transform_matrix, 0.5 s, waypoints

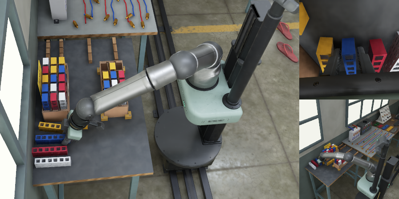R 674 295 847, 42 -3 -91, 6 100 0, 31. Base. Camera 562 994 2093, -16 -56 -81, -98 15 9
matrix: -0.904 0.057 0.424 0.674 0.051 0.998 -0.025 0.295 -0.424 -0.001 -0.906 0.847; gripper: 0.031
base: 0.000 0.000 0.000

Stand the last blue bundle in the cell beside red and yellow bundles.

matrix: -0.904 0.057 0.423 0.673 0.051 0.998 -0.025 0.295 -0.424 -0.001 -0.906 0.847; gripper: 0.014
base: 0.000 -0.001 0.000
